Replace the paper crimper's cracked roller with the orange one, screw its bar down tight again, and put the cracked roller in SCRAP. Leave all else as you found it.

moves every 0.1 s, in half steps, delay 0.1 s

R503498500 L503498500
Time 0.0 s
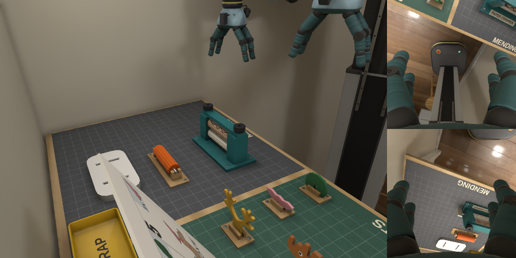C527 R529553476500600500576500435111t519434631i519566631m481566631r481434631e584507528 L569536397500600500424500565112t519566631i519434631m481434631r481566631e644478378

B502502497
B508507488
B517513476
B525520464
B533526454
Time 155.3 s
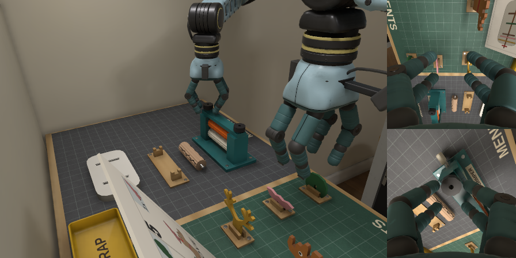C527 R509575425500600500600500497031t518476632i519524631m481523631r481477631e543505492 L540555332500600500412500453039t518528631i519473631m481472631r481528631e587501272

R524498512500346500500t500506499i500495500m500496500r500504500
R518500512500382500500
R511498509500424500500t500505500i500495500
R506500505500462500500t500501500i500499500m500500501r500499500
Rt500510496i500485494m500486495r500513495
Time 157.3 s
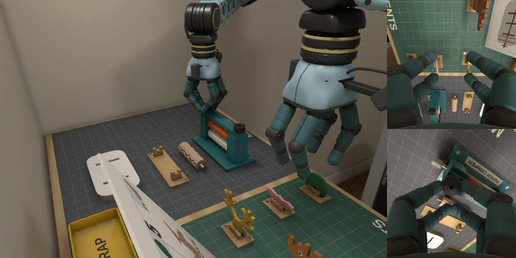C527 R506575426501600500581499441020t518482631i519519631m481507627r481494627e543506491 L540555332500600500412500453039t518528631i519473631m481472631r481528631e587501272

R489500522502662501500t500507498i500489497m500502501r500497501
R495500525500662500500t500506498i500491497m500504501r500496501
R501500527500660500500i500492497r500496501
R505500525500660500500m500503501
R511500525500660500500i500489496m500501500r500499500
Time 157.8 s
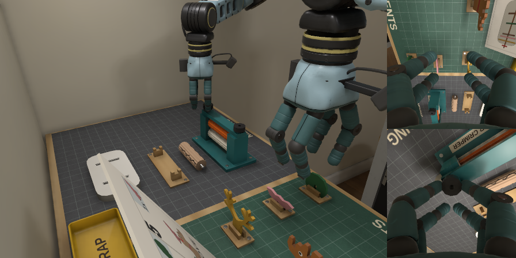C527 R504575430500600500484500401021t518482631i519519631m481510628r481490628e547509493 L540555332500600500412500453039t518528631i519473631m481472631r481528631e587501272

R516498521500660500500t501508498i500486496m500496499r500503499e521508515
R519498518500660500500t501510497i500484495m500494498r500506498
R523498513500660500500t500511496i500483494m500493497r500507497
R526500509500662500500t500510497i500485495m500497499r500503499
R527500505500662500500t500508497i500487495m500501500r500499500
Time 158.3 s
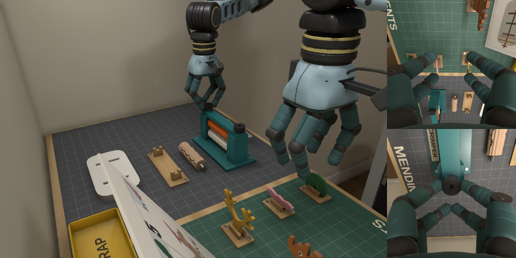C527 R507575434500600500405500469020t518482631i519519631m481507627r481493627e551511495 L540555332500600500412500453039t518528631i519473631m481472631r481528631e587501272

R527500499500662500500t500507498i500489496m500503501r500497501
R525498492500660500500t500506498i500491497m500504501r500496501
R523500488500660500500
R520500483500660500500t500507498i500490497m500501501r500499501e515532482
R515500479500662500500t500509497i500487495m500497499r500503499
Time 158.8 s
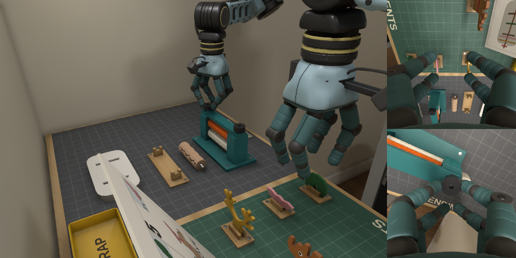C527 R512575433500600500429500571021t518481631i519519631m481510628r481490628e556516495 L540555332500600500412500453039t519528631i519473631m481472631r481528631e587501272

R511500478500654500500t500508498i500489497
R507500482500620500500t500503499i500496499m500499499r500501499
R503498490500568500500t500499500i500501500m500503500r500497500
R502498504500490500500t500496500i500503500m500506501r500494501
R501500514500420500500t500495500i500505500m500507501r500493501
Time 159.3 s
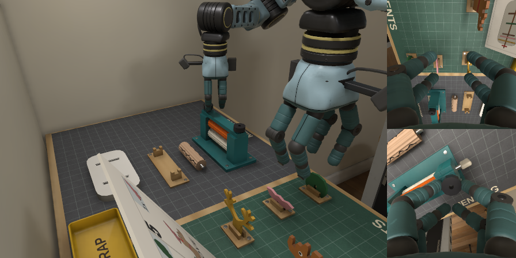C527 R513575429500600500503500600023t518480631i519520631m481509627r481490627e559523491 L540555332500600500412500453039t518528631i519473631m481472631r481528631e587501272

R496500520500374500500
R492500522500352500500t500499500i500502500m500506502r500494502
R488498521500344500500m500507502r500494502
R483498517500340500500m500507502r500493502e478462518
R479498513500340500500e474464512
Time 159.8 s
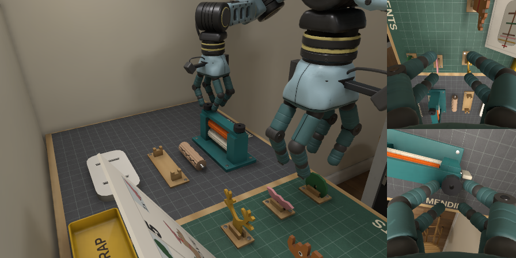C527 R512575433500600500426500567031t518477631i519524631m481519630r481482630e557518495 L540555332500600500412500453039t518528631i519473631m481472631r481528631e587501272

R477498509500340500500m500504501r500496501
R476498504500340500500
R476500498500340500500
R479500491500340500500
R480500486500340500500
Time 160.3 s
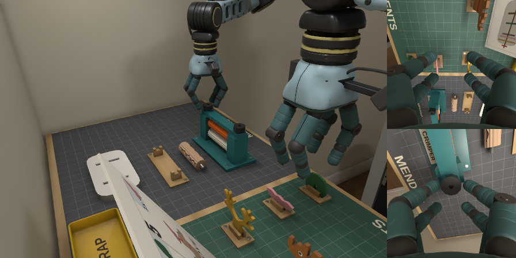C527 R507575434500600500406500465031t518477631i519524631m481523631r481477631e552512496 L540555332500600500412500453039t518528631i519473631m481472631r481528631e587501272

R487498481500340500500
R489498478500340500500
R494498476500338500500
R499498476500338500500
R505498475500340500500
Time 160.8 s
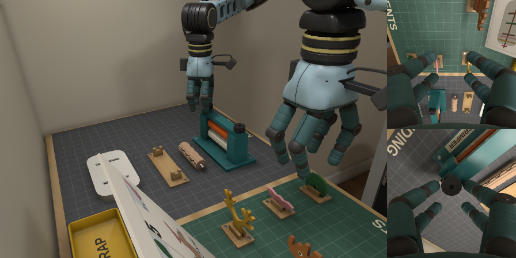C527 R504575430500600500489500401031t518477631i519524631m481523631r481477631e547510493 L540555332500600500412500453039t518528631i519473631m481472631r481528631e587501272

R510498475500340500500e479482491
R515498479500340500500
R520498483500340500500
R523498488500340500500
R526500493500340500500
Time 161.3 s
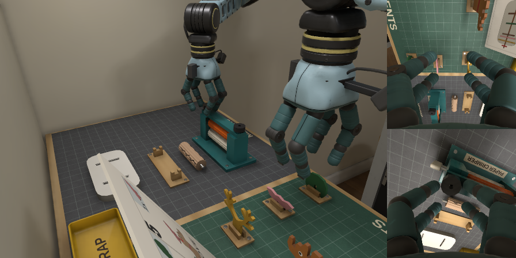C527 R506575425500600500584500445031t518477631i519524631m481523631r481477631e543507491 L540555332500600500412500453039t518528631i519473631m481472631r481528631e587501272

R527500499500340500500
R527500502500340500500
R525498508500340500500
R524498512500346500500t500505500i500494500m500496500r500504500
R517498511500382500500
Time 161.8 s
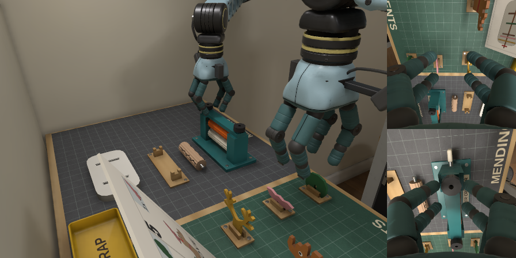C527 R511575425500600501587500550030t518477631i519524631m481523631r481477631e543503492 L540555332500600500412500453039t518528631i519473631m481472631r481528631e587501272

R511500509498424499500t500505500m500496500
R506500505498462499500t500501499i500498499m500499500r500500501
Rt500511496i500483494m500485495r500515495
R503500503500494500500t500520491i500469484m500472486r500528486
Rt500524489i500465480m500468482r500532482
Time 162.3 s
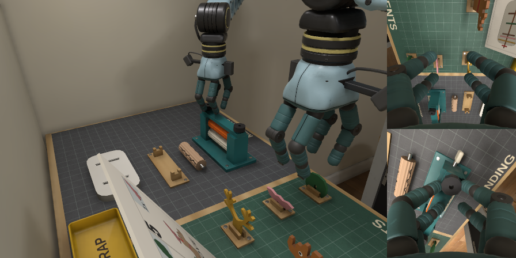C527 R513575427500600500557500582021t518481631i519519631m481513629r481486629e543501494 L540555332500600500412500453039t519528631i519473631m481472631r481528631e587501272

R503498500t500521490i500468483m500482489r500518489
Rt500520492i500471486m500487494r500513494
Rt500518494i500474488m500490496r500510496
Rt500516494i500475489m500492496r500509496
Rt500515495i500477491m500493497r500508497
Rt500513496i500480492m500495498r500505498
Rt500512496i500482493m500498499r500503499
Rt500510497i500484494m500499500r500501499
Rt500509497i500486495m500502500r500499500
Rt500508498i500488496m500503501r500497501
Rt500507498i500489496m500503501r500497501
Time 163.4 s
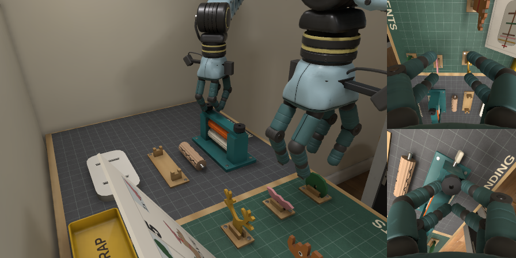C527 R513575427500600500557500582021t518482631i519519631m481508627r481492627e543501494 L540555332500600500412500453039t519528631i519473631m481472631r481528631e587501272

hold
R500498497500526500500
R495498491500572500500i500488496
R489498488500616500500t500508498m500499500r500501500e493512486
R483500489500644500500i500487496e493514484
R479500491500656500500
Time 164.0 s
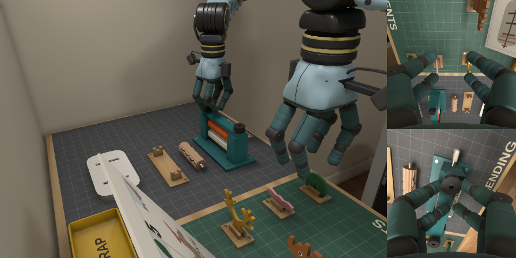C527 R512575426500600500578500562021t518481631i519519631m481510628r481490628e543502493 L540555332500600500412500453039t519528631i519473631m481472631r481528631e587501272

R477500496500660500500i500488496
R477498502500660500500t501507498i500489497m500501501r500499501
R478498508500660500500i500490497m500503501r500497501
R481500513500660500500t500506498i500491497
R485500518500660500500t500505499i500492498m500504501r500496501
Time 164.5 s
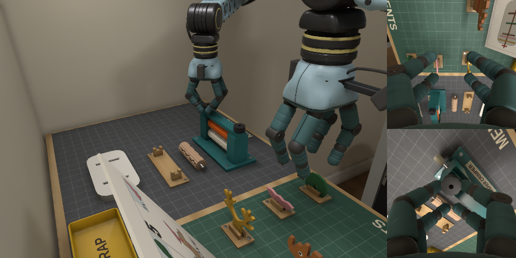C527 R507575425500600500592500460021t519481631i519519631m481510628r481490628e543506491 L540555332500600500412500453039t518528631i519473631m481472631r481528631e587501272

R488500521500660500500i500493498
R492500525500660500500t500506498i500492497
R500500526500662500500i500491497m500499500r500501500
R504500527500662500500e518508512
R509500523500660500500t500508498i500488496m500497499r500503499
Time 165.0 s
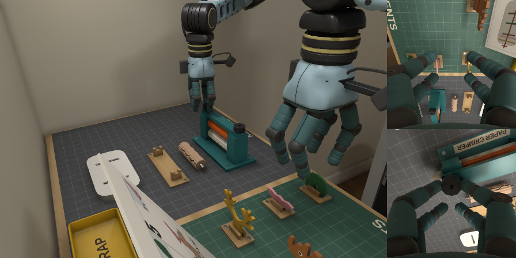C527 R504575429500600500506500400021t518481631i519519631m481513629r481487629e546509492 L540555332500600500412500453039t519528631i519473631m481472631r481528631e587501272

R515498523500660500500i500487496m500497499r500503499
R520498519500660500500i500488496
R523500516500660500500t501507498i500489497m500499500r500501500
R525500510500660500500t501505498i500491497m500502500r500498500
R527500505500660500500t501504499i500492498m500504501r500496501
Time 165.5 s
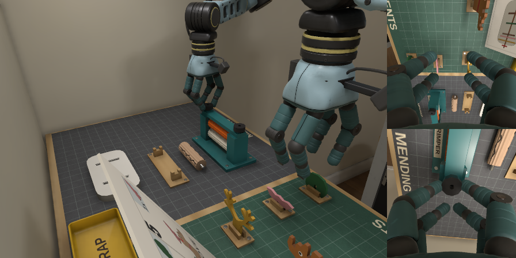C527 R507575433500600500414500449021t518482631i519519632m481510628r481490628e551511495 L540555332500600500412500453039t519528631i519473631m481472631r481528631e587501272

R527500499500662500500t500503499i500493498m500505501r500495501e520518501
R526500493500662500500t500504499m500503501r500497501
R525500489500660500500t500506498i500489496m500499500r500501500
R521498484500660500500t500508497i500486495m500495498r500506498
R518500481500660500500t500509497i500485495m500493498r500507498
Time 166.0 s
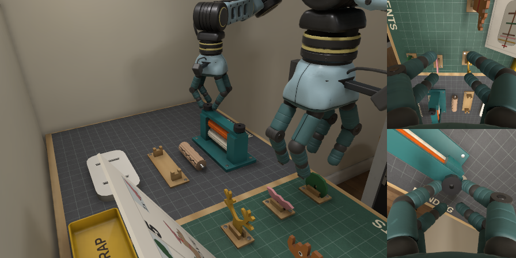C527 R511576433500600500416500554021t518482631i519519632m481514629r481486629e556515496 L540555332500600500412500453039t519528631i519473631m481472631r481528631e587501272

R513500477500662500500m500495498r500505498
R509500479500638500500t500504499i500493498m500499500r500501500
R504498485500598500500t501500500i500501500m500504501r500496501e507524479
R503498497500530500500t500498500i500503500m500506502r500494502
R501500508500454500500t500496500i500504500m500508501r500492501
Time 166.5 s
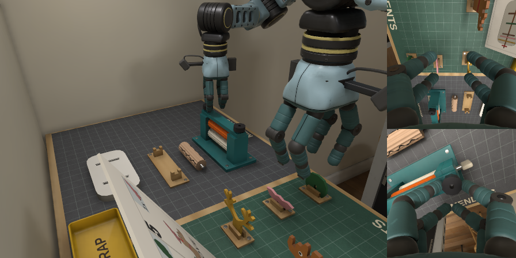C527 R514576429500600500499500600022t518481631i519520632m481509628r481491628e559523491 L540555332500600500412500453039t519528631i519473631m481472631r481528631e587501272

R499500517500394500500t500496500i500504500m500507501r500493501
R494500523500360500500m500506501r500494501
R489498522500346500500i500501500m500506501r500494501
R485498521500342500500m500505502r500495502
R482498516500340500500m500504501r500495501
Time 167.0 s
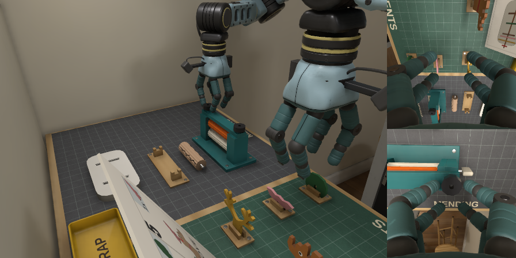C527 R513576432500600500442500582031t519477631i519524632m481518630r481482630e557518494 L540555332500600500412500453039t518528631i519473631m481472631r481528631e587501272

R478498511500340500500m500503501
R478498505500340500500
R477500499500340500500e471474497
R477500494500340500500m500501500
R479498488500340500500
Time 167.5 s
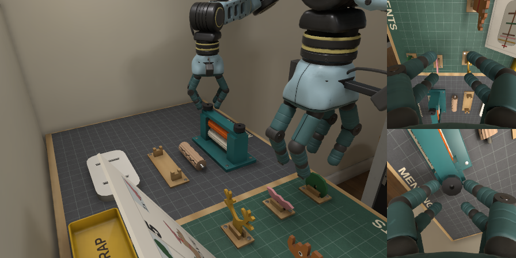C527 R508576434500600500401500486031t519477631i519524632m481522631r481477631e553512496 L540555332500600500412500453039t518528631i519473631m481472631r481528631e587501272

R482498485500340500500
R485498480500338500500
R491498477500338500500
R498498475500338500500
R502498476500340500500
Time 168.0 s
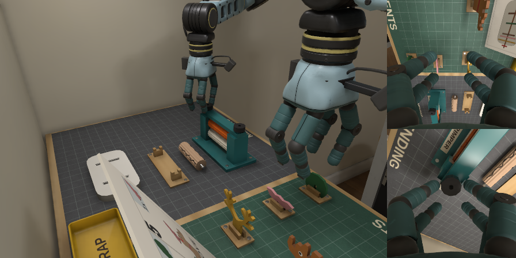C527 R504576431500600500468500405031t519477631i519524632m481523631r481477631e547509493 L540555332500600500412500453039t518528631i519473631m481472631r481528631e587501272

R509500476500340500500
R512498479500340500500
R518500481500340500500
R521498484500340500500e486480499
R525498489500340500500
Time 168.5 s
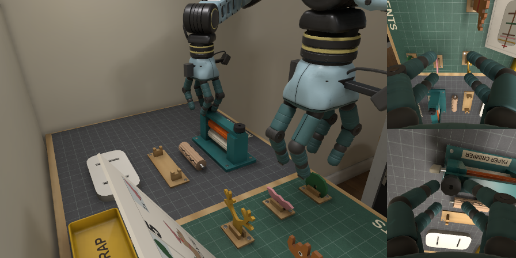C527 R506576426500600500570500429031t519477631i519524632m481523631r481477631e544507491 L540555332500600500412500453039t518528631i519473631m481472631r481528631e587501272

R528498495500340500500
R528500500500340500500
R526500506500340500500
R525500510500340500500
R520498514500362500500t500505499i500494499m500496500r500504500
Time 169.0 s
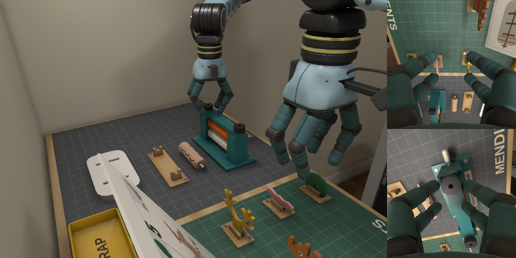C527 R510576425500600500595500530031t519477631i519524632m481523631r481477631e543503492 L540555332500600500412500453039t519528631i519473631m481472631r481528631e587501272

R515498510500402500500t500505499
R509498508500444500500t500505500i500494499m500496500
R505500504t500499500i500499500m500499500r500500501
Rt500511496i500482493m500483494r500516494
Rt500522490i500467483m500468484r500532484
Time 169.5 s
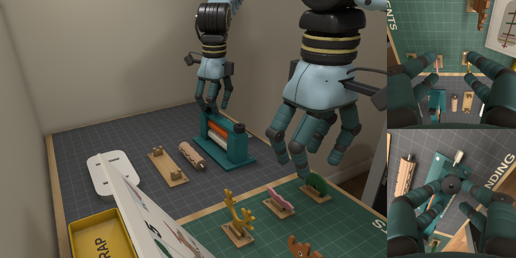C527 R513575427500600500558500582024t519480631i519520631m481519631r481480631e543501494 L540555332500600500412500453039t518528631i519473631m481472631r481528631e587501272

Rt500527486i500461476m500464477r500537477
Rt500524488i500465479m500479486r500522486
Rt500523490i500467482m500482489r500518489
R500498497500526500500t500520492i500470485m500485492r500515492
R494498492500572500500t500519493i500471486m500486493r500514493
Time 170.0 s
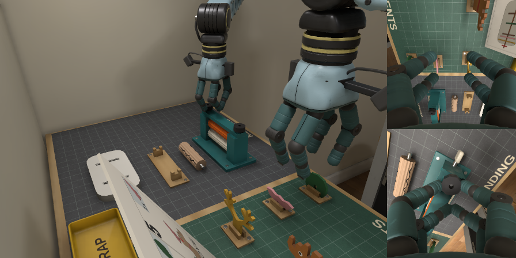C527 R513576427500600500557500582019t519482630i519518630m481505625r481495626e543501494 L540555332500600500412500453039t519528631i519473631m481472631r481528631e587501272

R486498489500616500500t500518493i500472486m500487493r500513493
R482498488500644500500t500518494i500473488m500488494r500512494e494516485
R478498492500656500500t500516494i500475489m500490495r500510495
R477498496499660502500t500515495i500477490m500492496r500509496
R477498502500660500500t500514495i500479491m500494497r500507497
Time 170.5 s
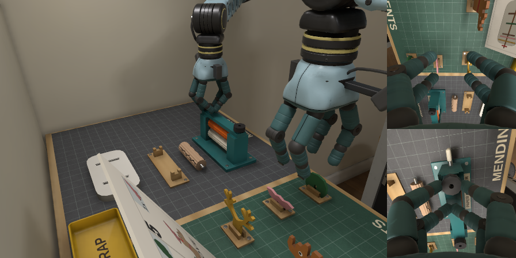C527 R510576425501600500597499525020t519482630i519518631m481505626r481494626e542504492 L540555332500600500412500453039t518528631i519473631m481472631r481528631e587501272

R480498509500660500500t500512496i500480492m500495498r500505498
R481500513500660500500t500511496i500482493m500497498r500504498
R485500518502660501500t500511497i500483494m500497499r500503499
R489498522502660501500t500510497i500484494m500498499r500502499
R492498525500660500500m500498499e514510509
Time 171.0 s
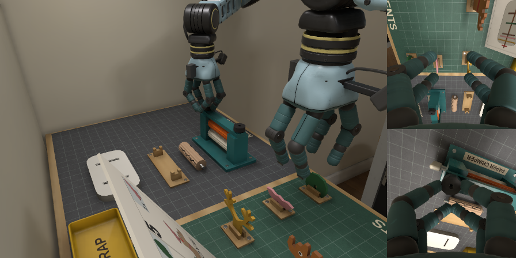C527 R505576426500600500566500425020t519481630i519518631m481506627r481494627e544507491 L540555332500600500412500453039t518528631i519473631m481472631r481528631e587501272

R500500526500660500500i500485495m500499499r500501499e517508511
R504500527500660500500t500509497i500486495e518508512
R511500525500662500500m500499500r500501500
R515500523500662500500t500510497
R520498519500662500500i500484494m500498499r500503499
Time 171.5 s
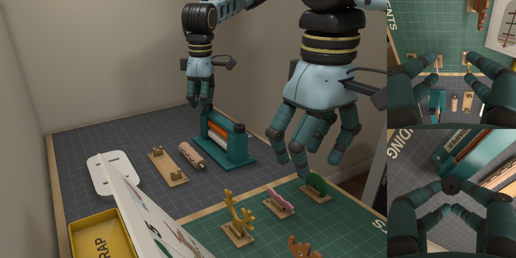C527 R504576431500600500463500407021t518481631i519518631m481507627r481493627e548509493 L540555332500600500412500453039t519528631i519473631m481472631r481528631e587501272

R524498515500660500500
R525498510500660500500i500485495m500498499r500502499
R527498505500660500500
R528500500500660500500t501508497i500486495m500499500r500500499e522518502
R528500495500660500500i500487495m500501500r500499500e520520498
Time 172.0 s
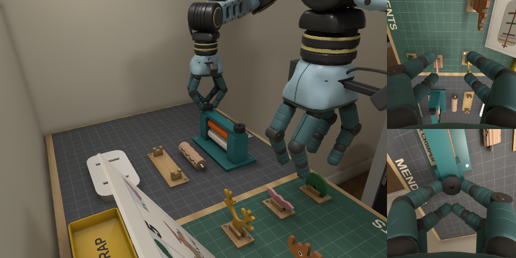C527 R508576434500600500400500491020t518482631i519519631m481507627r481493627e553513496 L540555332500600500412500453039t518528631i519473631m481472631r481528631e587501272

R525500489500660500500t501507498i499487496e516524493
R523498485500662500500i499486495
R519500480500662500500t501509497i499483494m500497499r500503499
R515500479500662500500t501510496i499482493m500496498r500504498
R508500478500640500500i499482493
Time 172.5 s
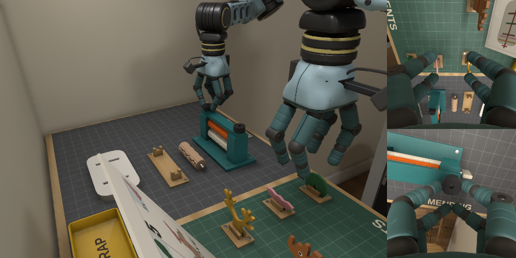C527 R513576432500600500446500584022t518481631i519519631m481508627r481492627e557518495 L540555332500600500412500453039t518528631i519473631m481472631r481528631e587501272

R503498484500598500500t501510497i499483494m500497499r500503499
R502498491500558500500t500505499i500491498m500499500r500501500
Rt501500500i500499500m500501500r500499500
R501490498t500498500i500502500m500502500r500498500
R500480500t501496500i500504499m500504500r500496500
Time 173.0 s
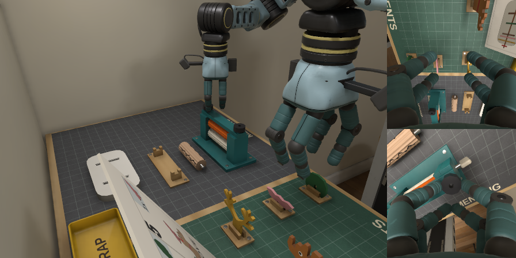C527 R514576429500600500508500600023t518481631i519520632m481507627r481493627e559523491 L540555332500600500412500453039t518528631i519473631m481472631r481528631e587501272

R500464500t500493500i500507499m500512502r500488502
R502450501t501492500m500514503r500486503
R502452501t500497500i500504500m500513503r500487503
R503466500i500501500m500509502r500491502
Rt500501500m500506501r500494501
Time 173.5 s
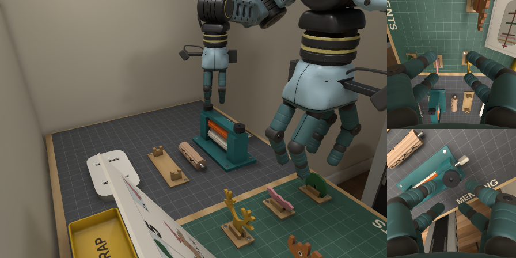C527 R514569429500600500510500599038t518472631i519527631m481520629r481480629e558522491 L540555332500600500412500453039t518528631i519473631m481472631r481528631e587501272

Rm500504501
Rr500498501
R502498501
hold
B503499495
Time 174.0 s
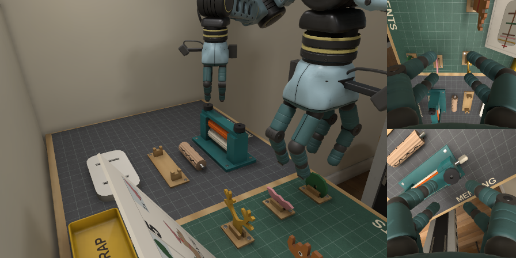C527 R514567429500600500510500599037t518473631i519527631m481526631r481474631e558522491 L540555332500600500412500453039t519528631i519473631m481472631r481528631e587501272

B511496481
B521493463
B528490451
B529490448
B525491456
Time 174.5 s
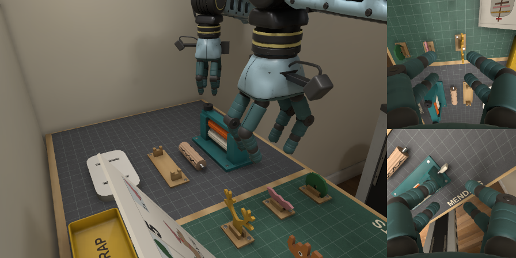C527 R509567442500600500521500598037t518473631i519527631m481526631r481474631e559522497 L524555343500600500407500464039t518528631i519473631m481472631r481528631e568501277

B516494471
hold
hold
hold
hold
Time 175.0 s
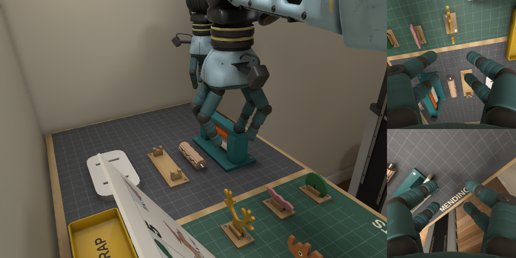C527 R507567451500600500528500596037t518473631i519527631m481526631r481474631e562522504 L515555351500600500405500470039t518528631i519473631m481472631r481528631e550501283

hold
hold
hold
hold
hold
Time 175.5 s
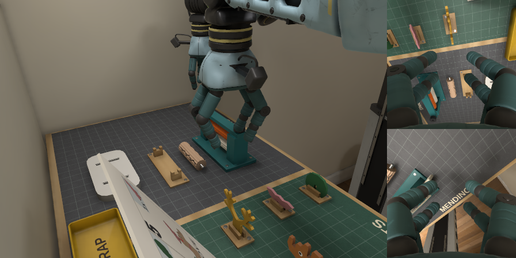C527 R506567451500600500528500596037t518473631i519527631m481526631r481474631e561522504 L514555351500600500405500470039t519528631i519473631m481472631r481528631e550501283

hold
hold
L493500528500496500500
L484500557500494500500
L471498595500490500500
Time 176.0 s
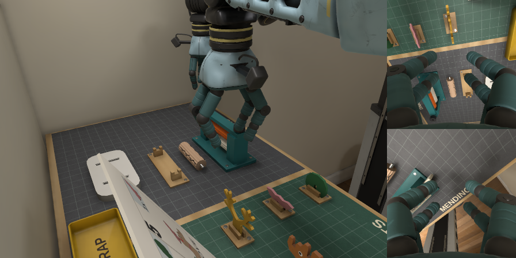C527 R506567451500600500528500596037t518473631i519527631m481526631r481474631e561522504 L514555353500600500405500469039t518528631i519473631m481472631r481528631e549502284

L461498626500490500500
L454498646500488500500
L452498655502488501500
L451498659500488503500
L454506656500490503500
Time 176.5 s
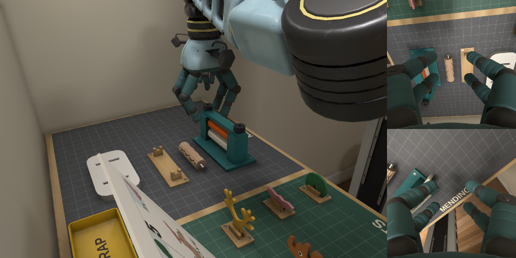C527 R506567451500600500528500596037t518473631i519527631m481526631r481474631e561522504 L505555378501600500407501462039t518528631i519473631m481472631r481528631e533512305

L459538637500490503500
L467578613502490501500
L478614573503490503500
L489632538503492503500
L497626513
